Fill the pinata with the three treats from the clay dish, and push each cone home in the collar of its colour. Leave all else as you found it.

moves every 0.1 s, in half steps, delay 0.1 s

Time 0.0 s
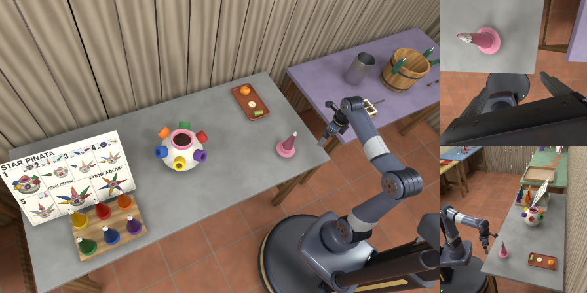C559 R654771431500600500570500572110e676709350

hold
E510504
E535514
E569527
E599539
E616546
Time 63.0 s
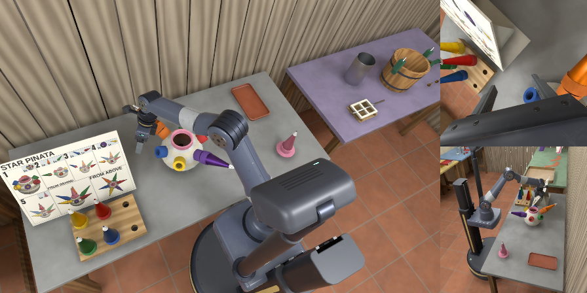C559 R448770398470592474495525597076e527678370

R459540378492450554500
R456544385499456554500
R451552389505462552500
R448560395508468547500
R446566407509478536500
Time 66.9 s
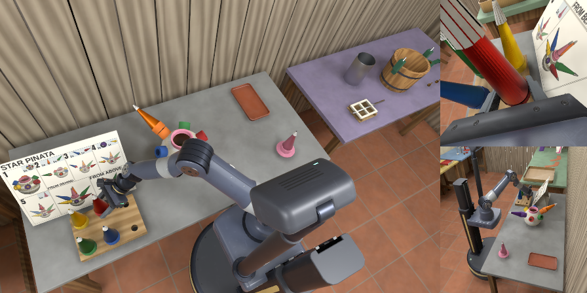C559 R415794346441567456443504582055e508691356

R571424563473540470500
R584440572468546466500
R589452577466548465500
R591458581464552466500
R593466582465554467500
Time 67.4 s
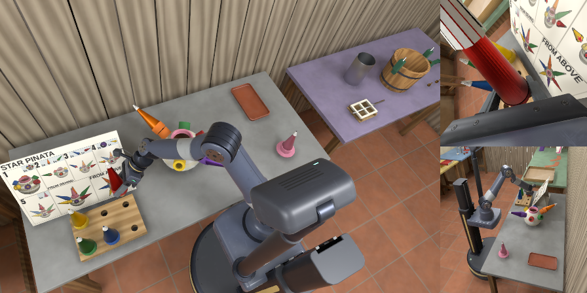C559 R436776364443572460487540591055e527675361

R595468582467554467500
R596470581467554467500
R597472582469556468500
R597474582471558469500
R597476582470558471500
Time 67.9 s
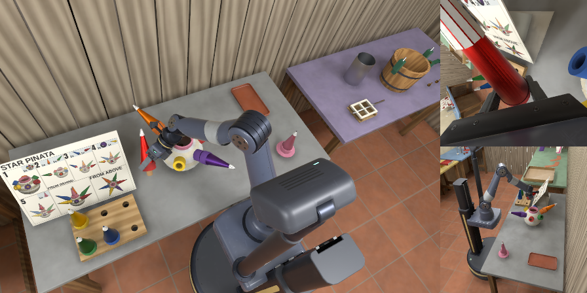C559 R463767386445577467546560565055e545666364

R598480584470560471500
R598484584473560470500
R601488583474562471500
R601494583476562472500
R603502584477564470500
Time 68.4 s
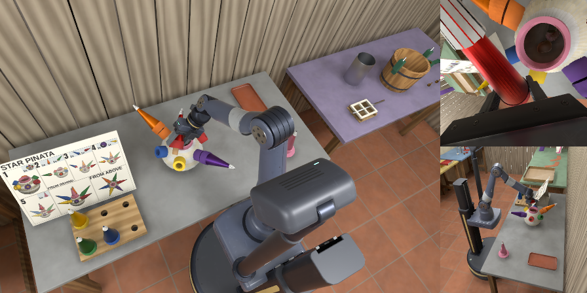C559 R490762409450583476584554510055e558663366

R604510583478564468500
R605518581478566468500
R603526580481568468500
R603536580482570466500
R597544574482572466500
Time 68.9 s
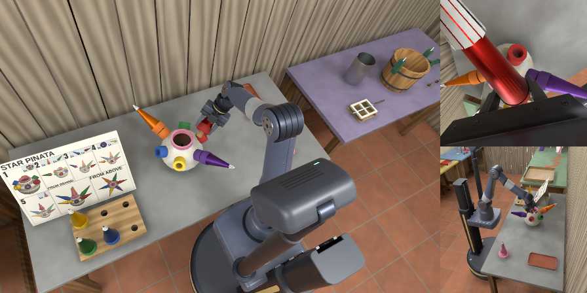C559 R518766431463592486581524447055e564665374

R570556556482570468500
R540566536486564470500
R502556510493540483500
R473538491499516493500
R477520488
